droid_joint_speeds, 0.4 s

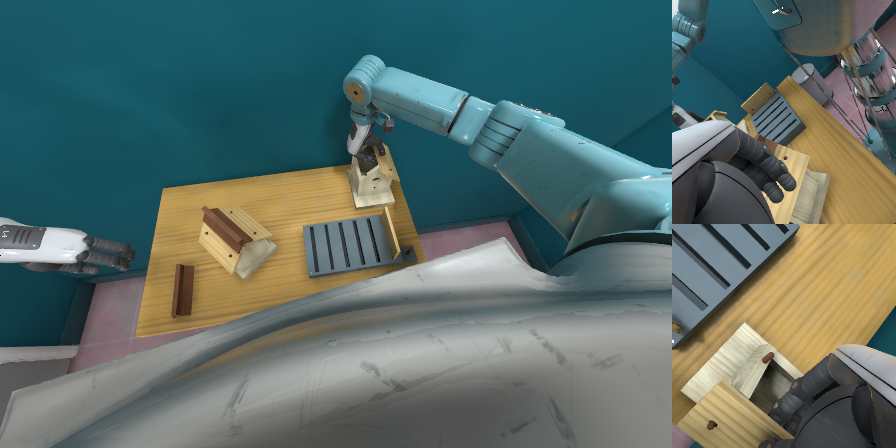R joints 61 29 -66 73 55 -90 -42, 502 -264 142, -7 -69 -72, 15 71 -69, 6, tips 15 33 125, 22 54 126, 4 55 125. L joints 35 81 -42 110 116 -73 -78, 327 338 239, 0 0 -100, 10 99 0, 38, tips 15 -20 124, 21 -73 125, 4 -73 125. Torso joints 417. Base. Camera 95 -18 652, 42 -13 -90, -29 -96 0

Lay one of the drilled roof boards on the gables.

[0.08, -0.01, 0.04, 0.15, 0.04, -0.17, 0.11, 0.80, -0.001, -0.018, 0.001, 0.000, 0.024, 0.000, 0.000, 0.021, 0.001, 0.00, 0.00, 0.00, 0.00, 0.00, 0.00, 0.00, 0.60, 0.000, 0.000, 0.000, 0.000, 0.000, 0.000, 0.000, 0.000, 0.000, 0.000, 0.000, 0.000, 0.000]
